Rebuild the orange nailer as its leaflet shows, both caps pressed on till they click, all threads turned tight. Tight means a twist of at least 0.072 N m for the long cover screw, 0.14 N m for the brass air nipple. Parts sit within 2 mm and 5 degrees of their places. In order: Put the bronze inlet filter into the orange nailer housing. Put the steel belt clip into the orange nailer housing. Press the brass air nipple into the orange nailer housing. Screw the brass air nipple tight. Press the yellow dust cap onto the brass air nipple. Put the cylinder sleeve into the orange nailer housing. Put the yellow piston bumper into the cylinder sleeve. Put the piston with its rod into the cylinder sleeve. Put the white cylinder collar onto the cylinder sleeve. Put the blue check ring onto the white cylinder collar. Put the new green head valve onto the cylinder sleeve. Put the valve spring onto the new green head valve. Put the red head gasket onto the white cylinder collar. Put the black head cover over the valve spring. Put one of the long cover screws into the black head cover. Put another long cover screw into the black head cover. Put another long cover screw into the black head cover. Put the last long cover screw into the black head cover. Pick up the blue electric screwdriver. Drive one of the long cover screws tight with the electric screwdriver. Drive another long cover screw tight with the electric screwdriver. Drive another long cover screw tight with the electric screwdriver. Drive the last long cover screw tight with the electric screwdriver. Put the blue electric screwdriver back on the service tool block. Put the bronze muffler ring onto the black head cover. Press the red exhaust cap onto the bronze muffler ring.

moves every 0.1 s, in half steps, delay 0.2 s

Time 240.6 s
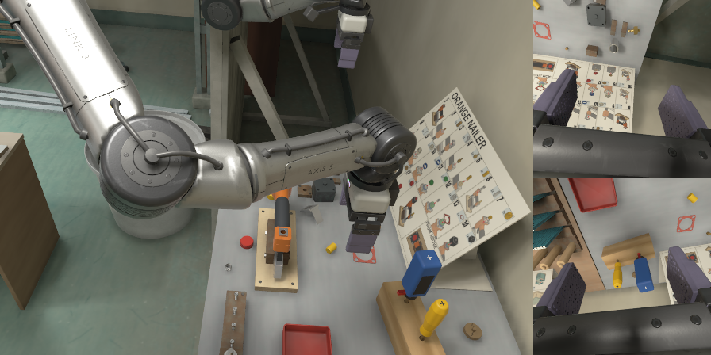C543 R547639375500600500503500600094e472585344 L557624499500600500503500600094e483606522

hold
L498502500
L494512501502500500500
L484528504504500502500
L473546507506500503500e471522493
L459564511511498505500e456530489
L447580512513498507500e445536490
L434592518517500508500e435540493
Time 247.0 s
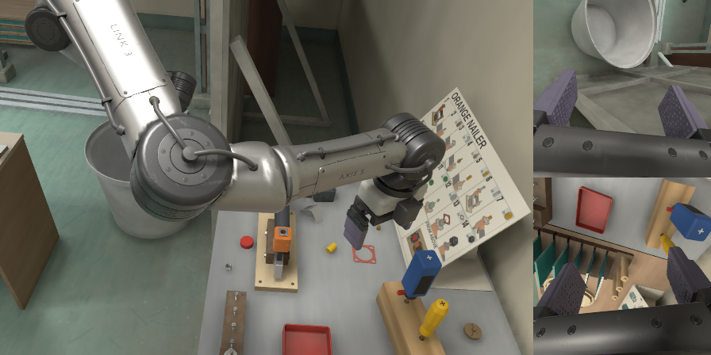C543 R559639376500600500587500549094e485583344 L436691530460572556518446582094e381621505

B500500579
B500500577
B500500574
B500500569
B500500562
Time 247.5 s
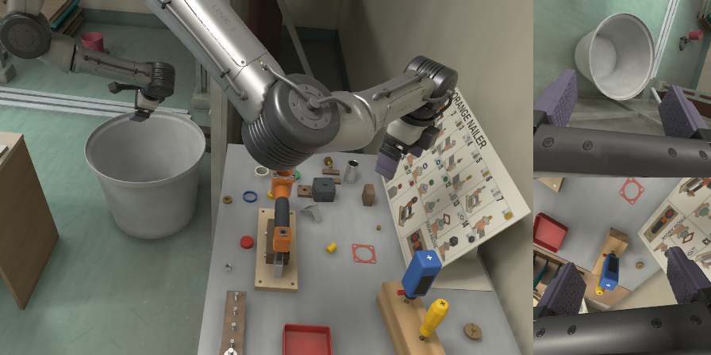C543 R578639423500600500569500573094e516583371 L415691534445572542493446584094e370621494

B500500555
L500500500 B500500547
B500500538
B500500528
B500500518
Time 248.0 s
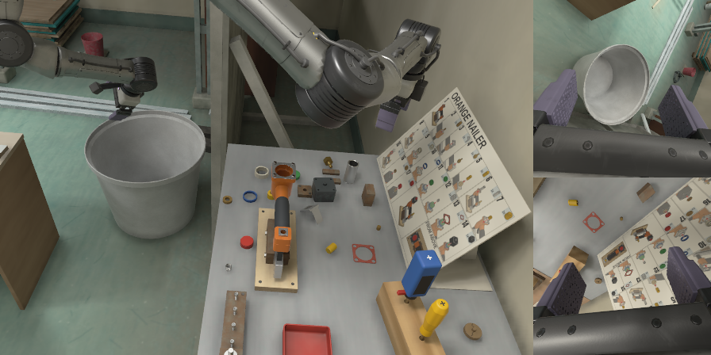C543 R582639461500600500551500586094e534583396 L398691532437572529474446580094e364621484

hold
hold
hold
R505500489500510500460 B500500501
R510500479500522500460
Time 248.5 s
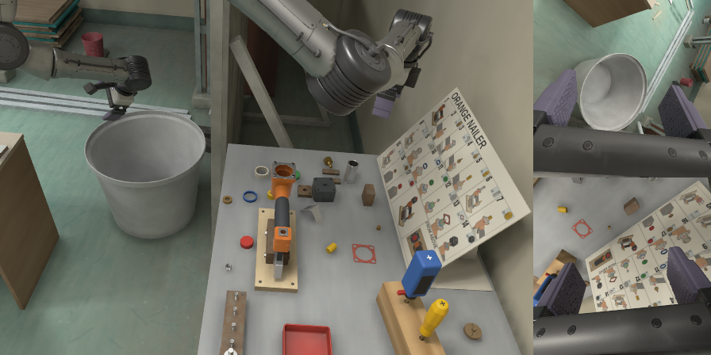C543 R582639471500600500545500589094e537583403 L394691532436572525470446578094e362621481

R513500470500532500460
R514500466500536500460
R516500464500536500464
R516500464500538500500
R516500464500538500500
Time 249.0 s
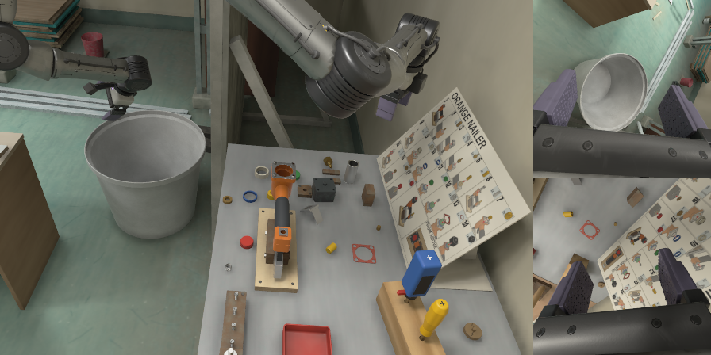C543 R584639466500600500563500577071e537583400 L394691531436572525469446578094e362621481

R516502464500538500500
R518500466500538500500
R516500466500536500500
R516500464500536500500
R516500464500536500500
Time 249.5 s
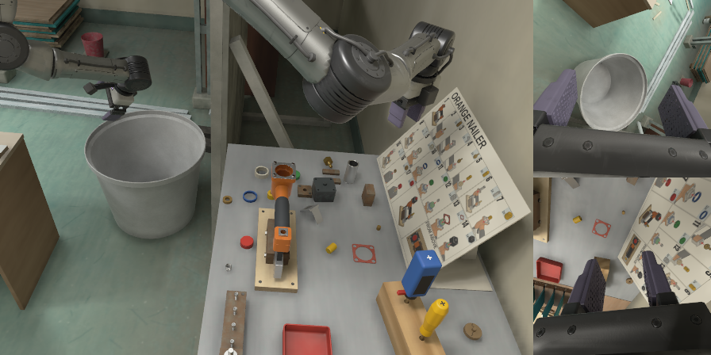C543 R589639456500600500587500550044e535582395 L394691531436572525469446578094e362621481

R513498472500528500500
R508500483500518500500
R503500492500510500500
hold
R500500500
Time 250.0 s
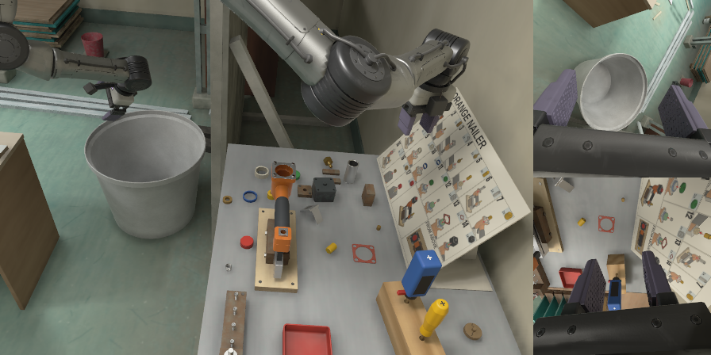C543 R593639448500600500597500524044e534581392 L394691531436572525469446578094e362621481

hold
R500502500
R500508500e502502498 L500506500e500506500
R500518500e502514498 L500518500e500518500
R500530500e502530498 L500532500e500532500
R500542500e500542500 L500542500e500540500
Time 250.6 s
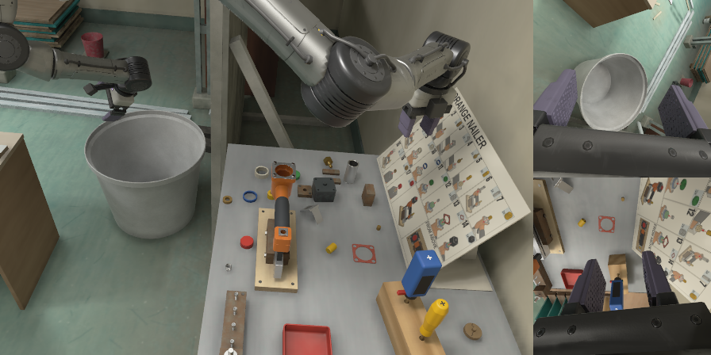C543 R593641447500600500597500523044e534581392 L394692531436572525469446578094e362621481

R500552500e498546502 L500552500e502544502
R500550500e498546502 L500550500e502544502
R500546502e498544502 L500546500e500542502
R500540500e500540500 L500540500e500540500
R500538500e500540500 L500540500e500540500
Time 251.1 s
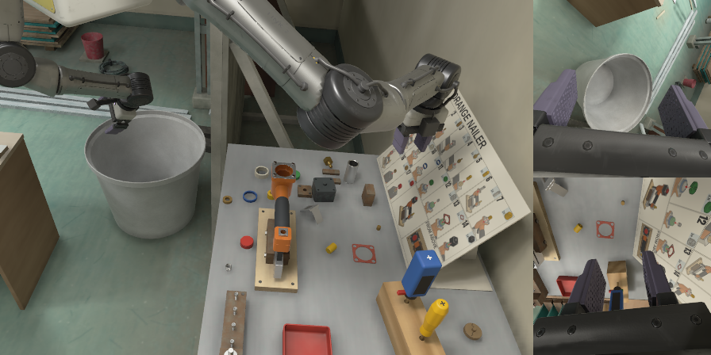C543 R593653447500600500597500523044e534592392 L394704531435572525469446578094e363632481

R500538500e500540500 L500540500e500540500
R500540500e500540500 L500540500e500540500
R500540500e500540500 L500538500e500540500
R500538500e500540498 L500538500e500540498
R500540500e500540500 L500540500e500540500
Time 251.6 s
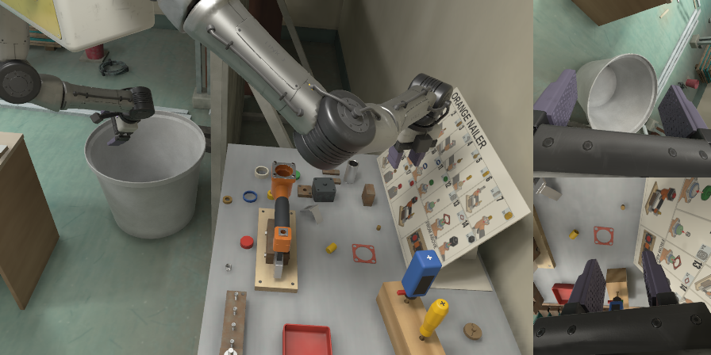C543 R593664447500600500597500523044e534603392 L394716531435572525469446578094e363643481

R500538500e500538500 L500538500e500540500
R500538502e500538500 L500538500e500540500
R500534500e502538498 L500534500e498540498
R500524500e502532496 L500524500e496536496
R500510500 L500510500
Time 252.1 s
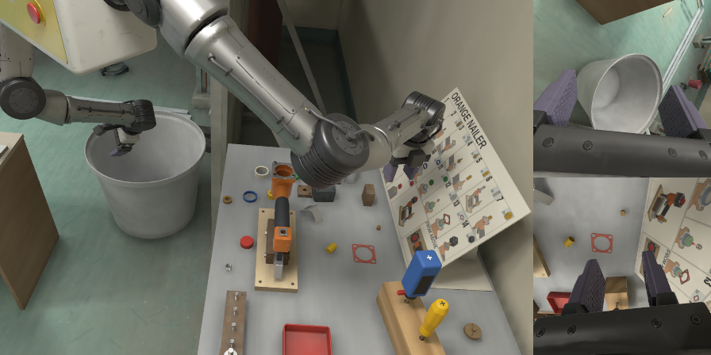C543 R593675448500600500597500523044e534614392 L394726531436572525469446578094e363654481

hold
hold
hold
hold
R500534500
R500570500 L500502500
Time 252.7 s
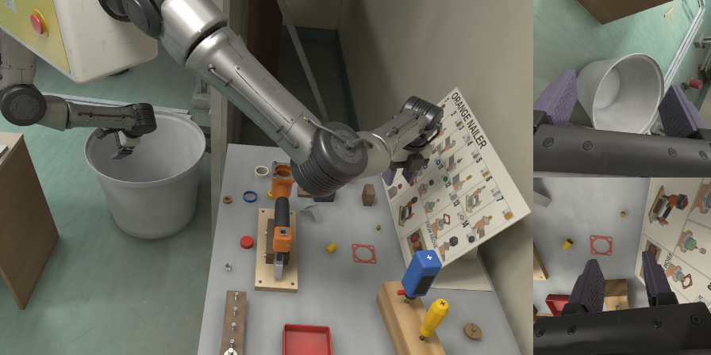C543 R593677448500600500597500523044e534618392 L394728532436572525469446578094e362658481

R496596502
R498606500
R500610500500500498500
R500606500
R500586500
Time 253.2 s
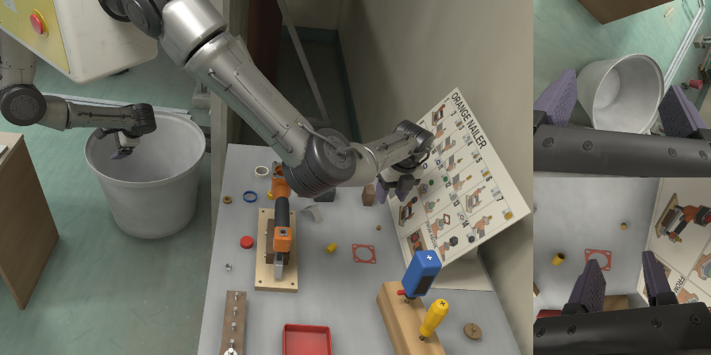C543 R593695448499600500597500523044e532626399 L394728532436572525469446578094e362658481

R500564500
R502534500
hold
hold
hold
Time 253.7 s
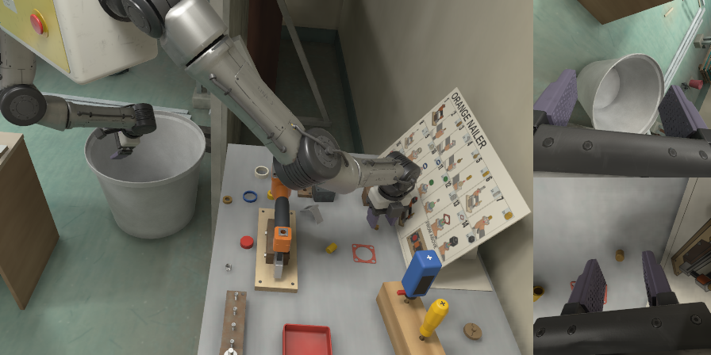C543 R593716448500600500597500523044e529634411 L394728532436572525469446578094e362658481

hold
R478492502
R455484507
R436482507e481496440
R433484510
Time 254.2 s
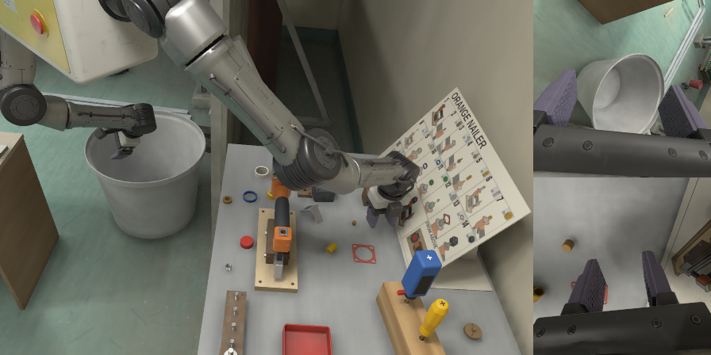C543 R591715448501600500597499523044e528634408 L394728532436572525469446578094e362658481

R453504507
R476524505
R492522503
hold
hold
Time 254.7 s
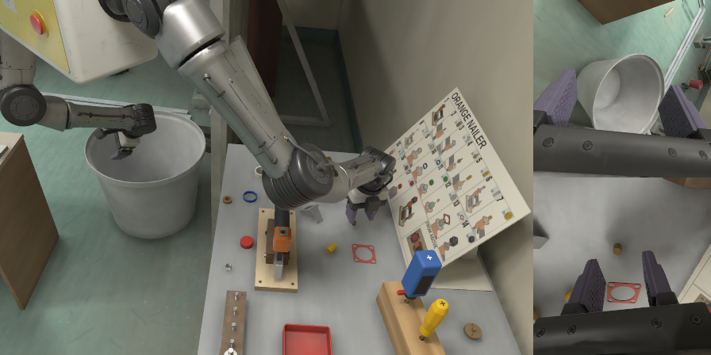C543 R578715450501600500597499523044e524634399 L394728531436572525469446578094e362658481

hold
R496512502500500500493
R494524505
R494530503
R496528500500500500493
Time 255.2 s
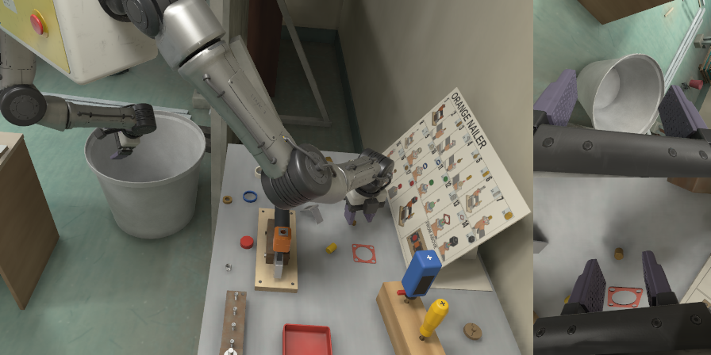C543 R578716450500600500597500523044e523635400 L394728531436572525469446578094e362658481

R500516500500500500493
R500504500500500500493
R500500502500500500494
R500500500500500500493
R500500500500500500493
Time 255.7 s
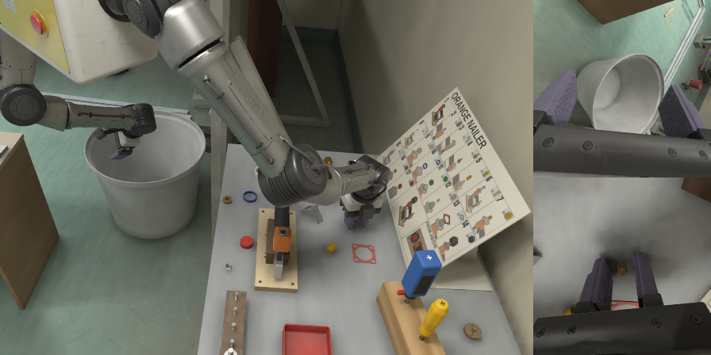C543 R577722450500600500597500523027e522638403 L394728532436572525469446578094e362658481

R500500500500500500493
R500500500500500500493
R500500500500500500495
R500500500500500500496
hold
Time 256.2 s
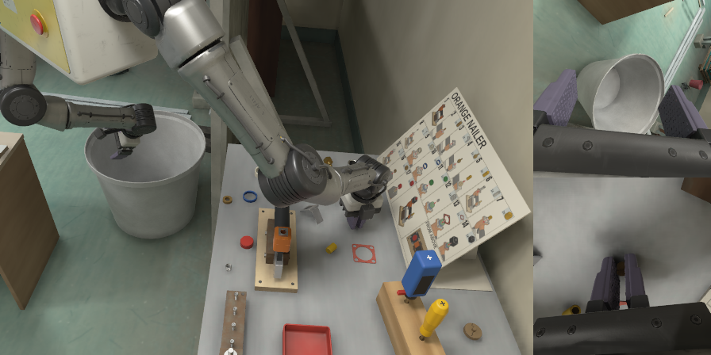C543 R577722450500600500597500523010e522638403 L394728532436572525469446578094e362658481

R500500500500500500497
R500500500500500500497
R500500500500500500497
R500500500500500500497
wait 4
R498476498
R496450496
R491436489
R480434480
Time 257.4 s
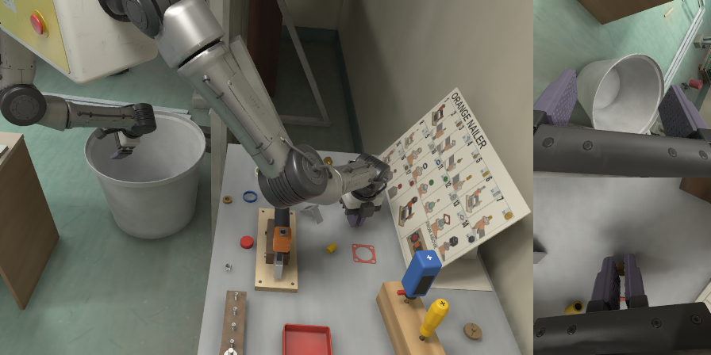C543 R576718451500600500597500523009e522637401 L394728532436572525469446578094e362658481

R462432468e502452425
R451428459
R448426452
R446426452
R444426452
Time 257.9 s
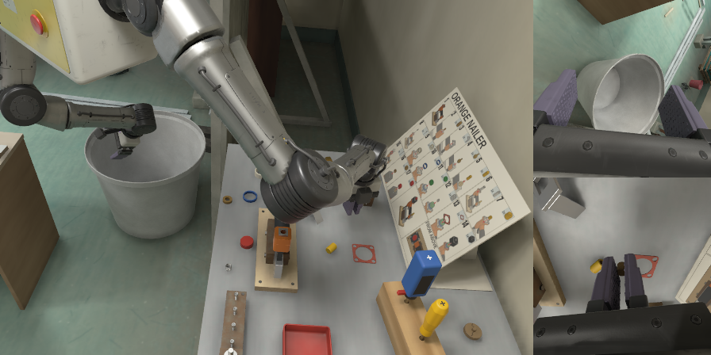C543 R568699443501600500597499523009e523626383 L394728531436572525469446578094e362658481

R446430452e507394435
R451444457e517390454
R455458463e510408467
R456464467e480452462
R445468458500498502500e427510446
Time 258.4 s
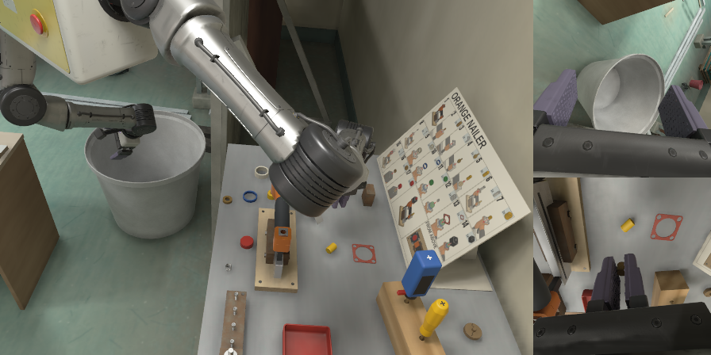C543 R554681430501600500597499523009e524600365 L394728531436572525469446578094e362658481

R433470443e377548431
R426476432e350560437
R424486430498500498500e340560452
R424494432e337554468
R424500436e341548484
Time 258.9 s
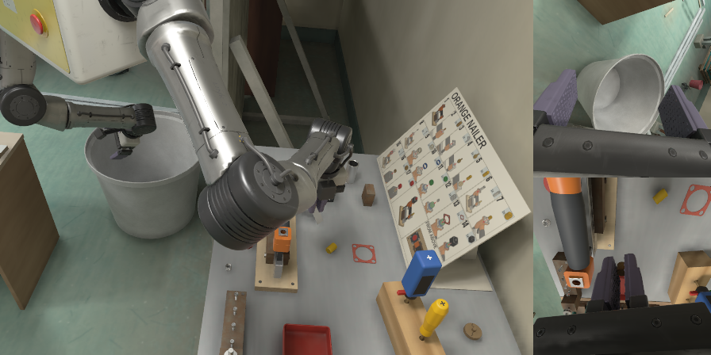C543 R537673416500600501597500524009e501602350 L394728531436572525469446578094e362658481

R444516452e375546502
R469534473e419546517
R489530491e462532516
hold
hold
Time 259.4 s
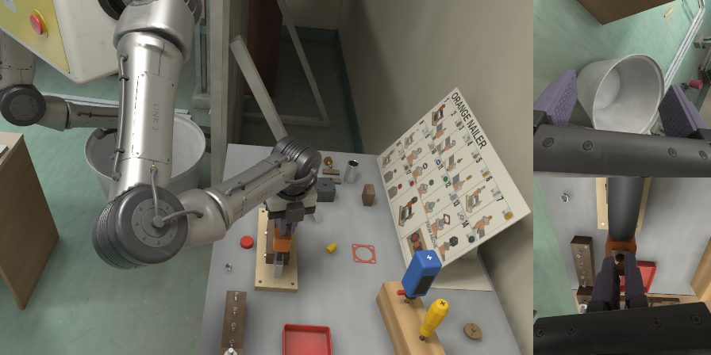C543 R523677404501600500597500524009e466615347 L394728531436572525469446578094e362658481

hold
hold
R500502502e494508505
R500504502e489518509
R498508502e485522512
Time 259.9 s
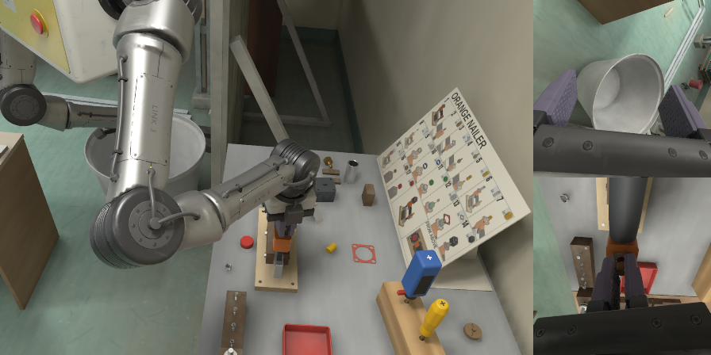C543 R523677404501600500597500524009e465616348 L394728532436572525469446578094e362658481

R498510502e485522514
R498510500e489516511
R500510500
hold
R500500500
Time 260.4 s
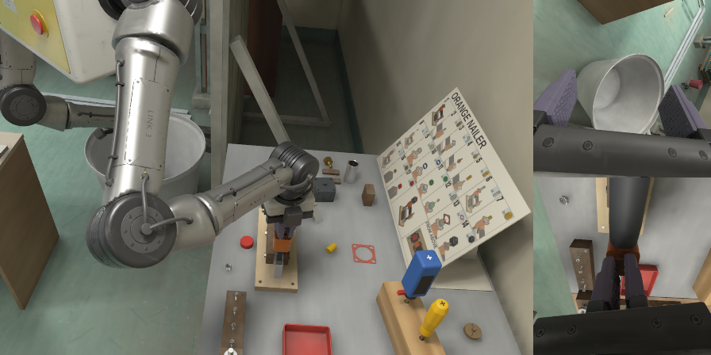C543 R522680404501600500597500524009e461621351 L394728532436572525469446578094e362658481

hold
hold
hold
hold
hold
R500500500500500500511
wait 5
R500496500
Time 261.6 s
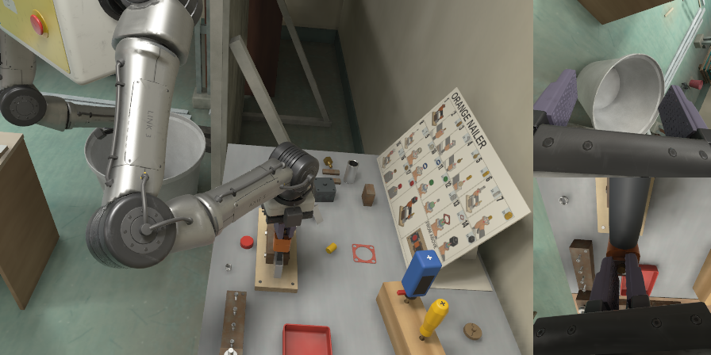C543 R522680404501600500597499524016e461622351 L394728532436572525469446578094e362659481

R502472502e498502502
R509448509500500500540e499516512
R530452535500500500540e535532522
R551472561500500500538e578538529
R567492577e601538539
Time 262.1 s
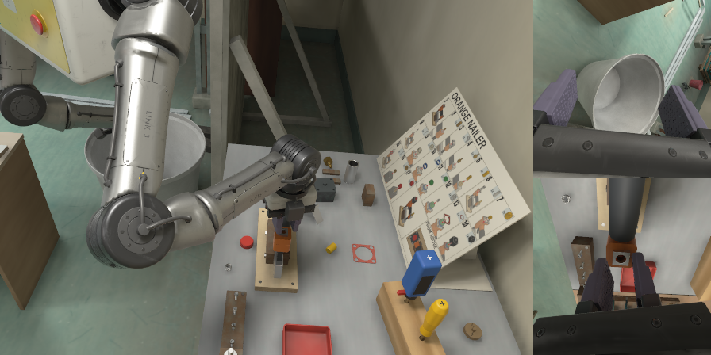C543 R523674405501600500597499524029e461623352 L394728531436572525469446578094e362658481

R568508583502498502500e602538549
R558528582506490503500e588534550
R547546579511480505500
R537562576515472506500
R528574573517468508500
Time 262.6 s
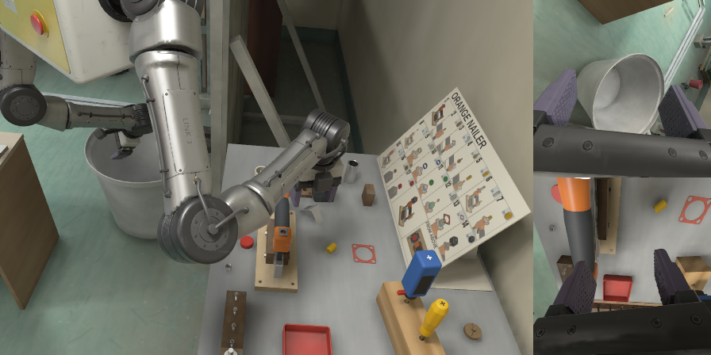C543 R539673425499600502596500527067e485633363 L394728532436572525469446578094e362659481

R524580572517468508500
R524582570517468508500
R522584570517468508500
R519582564517470506500
R507570547513480505500
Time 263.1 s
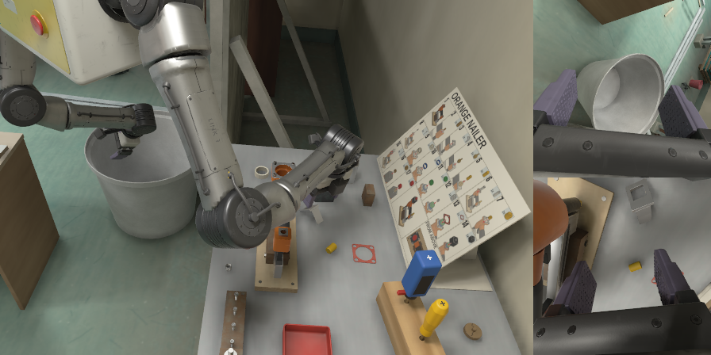C543 R547693445489598514585502553067e497641378 L394728531436572525469446578094e362659481

R497556527506492501500
R495534509
hold
hold
hold
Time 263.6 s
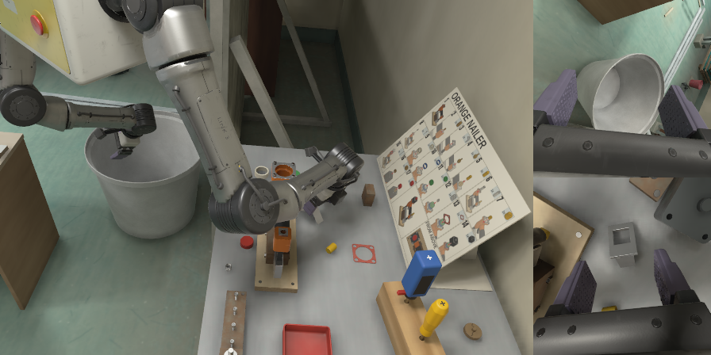C543 R549709455483597520576500565067e501647390 L394728532436572525469446578094e362659481

R498516504500500500480
R497530510
R495536513
R495532509
R496520502
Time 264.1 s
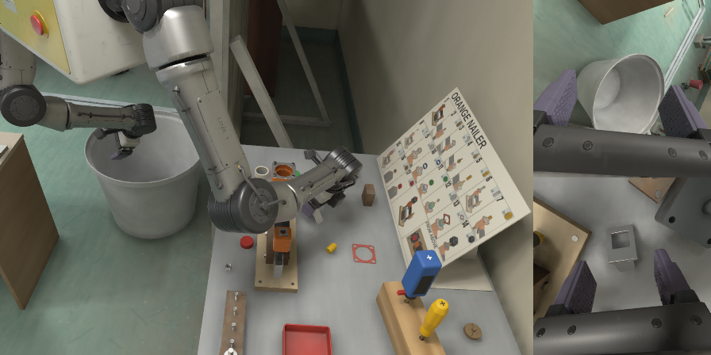C543 R549713456483597520576500565067e500648392 L394728531436572525469446578094e362659481

hold
R500500500
R500500500500500500460
R500500500500500500460
R500500500500500500461
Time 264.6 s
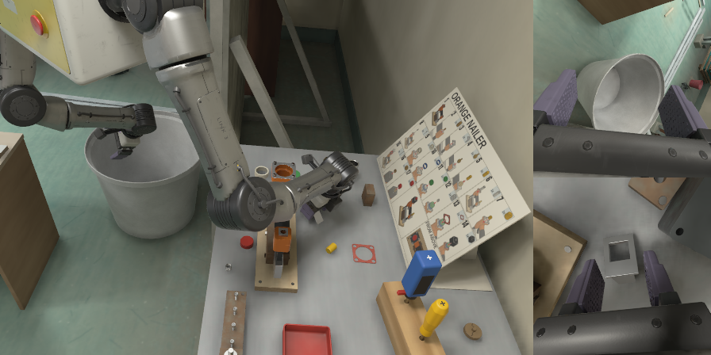C543 R549717457483597520576500565047e499649394 L394728531436572525469446578094e362659481

hold
hold
hold
R499474492502502502500
R496444482506506503500
R494426464511512507500
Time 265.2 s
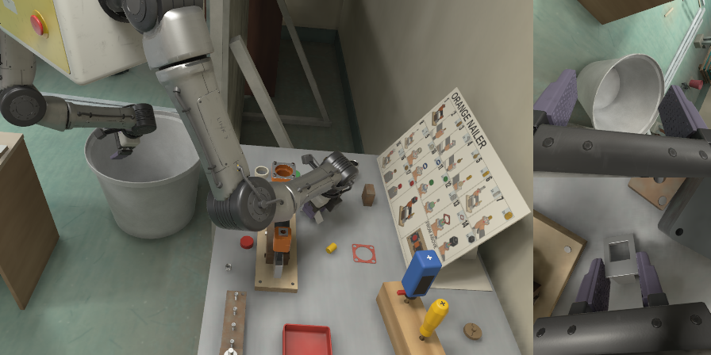C543 R549717457483597520576500565033e499649394 L394728532436572525469446578094e362659481

R489418453515518510500
R486412449519520510500
R486410447519518510500
R488410447519518512500
R488412447519520512500
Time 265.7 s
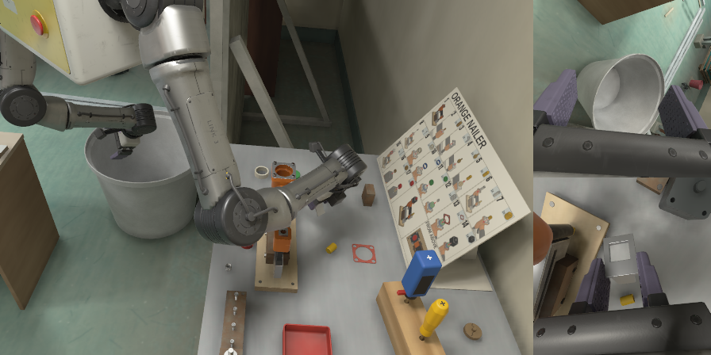C543 R546698448481592533584498555033e494643380 L394728532436572525469446578094e362659481

R488412447517520510500
R484414445517520510500
R479420442519520512500
R472428435521520512500
R463444426523522509500
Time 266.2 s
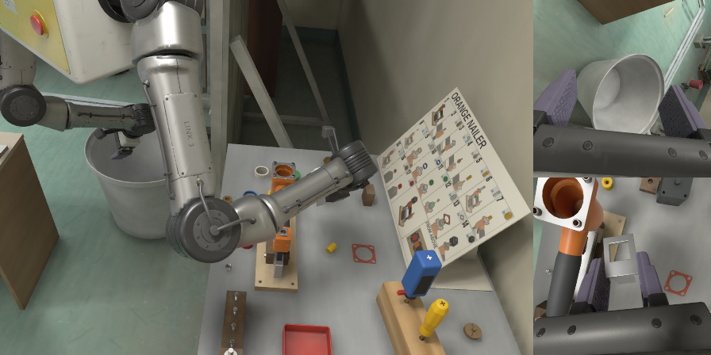C543 R543673434481584551592498538033e483636366 L394728532436572525469446578094e362659481

R453460421523522507500
R444478418523520505500
R442492418523520503500
R447510424523522503500
R452528435523522505500
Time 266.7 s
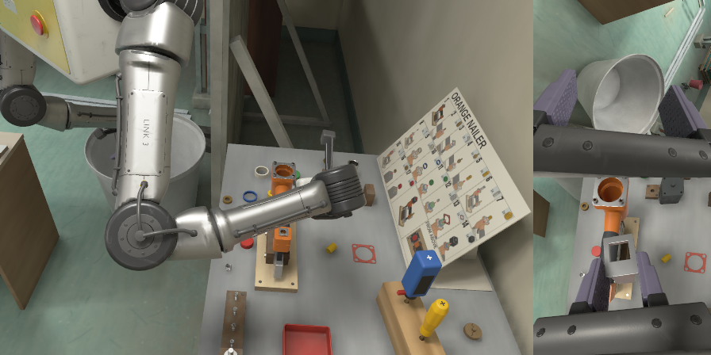C543 R532660414487570570598499520033e460632359 L394728531436572525469446578094e362659481

R471558461523522503500
R490582485520518502500
R500578500512510501500
R500558502
R500532500
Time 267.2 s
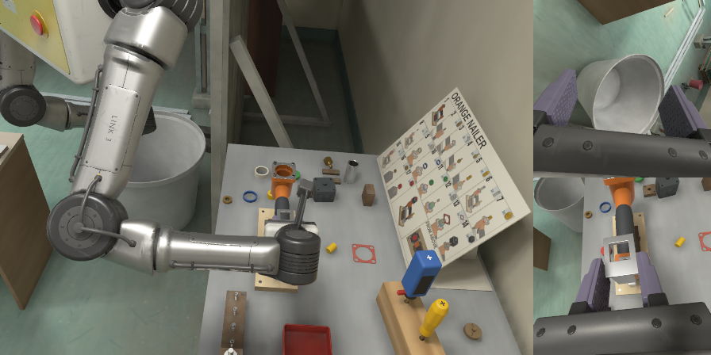C543 R522671400500553585600500500033e442635366 L394728531436572525469446578094e362659481

hold
hold
R502498500500502500500
hold
R500500500
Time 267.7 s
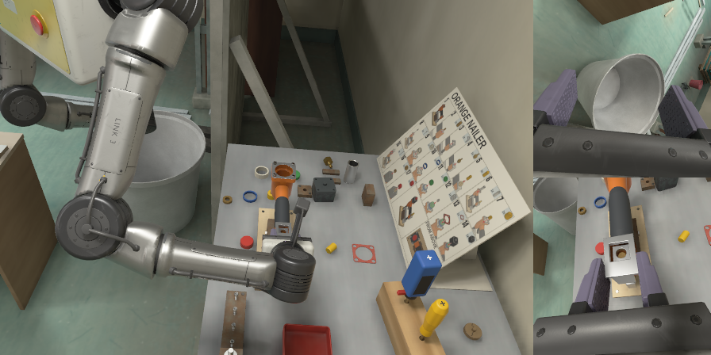C543 R522679400501552586600500498033e442638368 L394728532436572525469446578094e362659481

hold
R500502502
R500504504
hold
hold
R500500500
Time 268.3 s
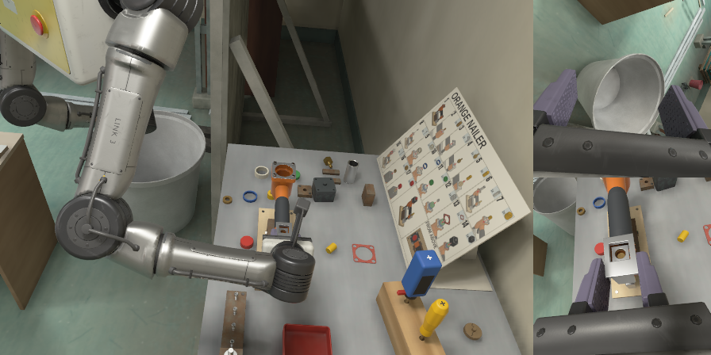C543 R522679400502552586600500497033e442638369 L394728532436572525469446578094e362659481

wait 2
R498502500
R498504500
R498506500
R500506500
R500508500
R500500500
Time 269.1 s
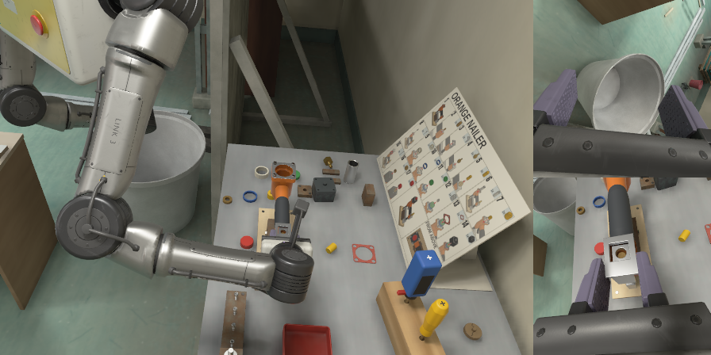C543 R522680400502551586600500498033e442638369 L394728532436572525469446578094e362659481

hold
hold
hold
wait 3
R502496500
hold
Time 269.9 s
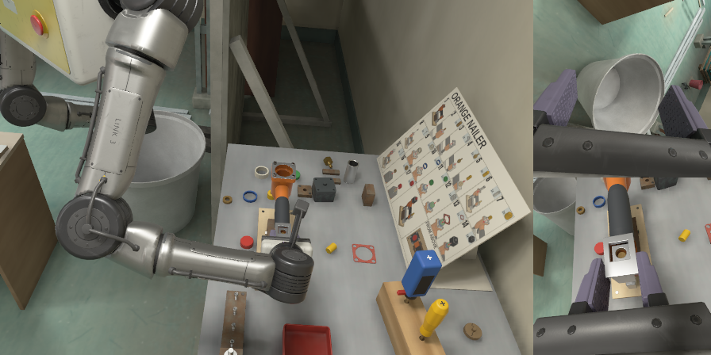C543 R522680400502552586600500498033e442638369 L394728532436572525469446578094e362659481

hold
R500500500502500498500
R500504500
R500508500
R500508500
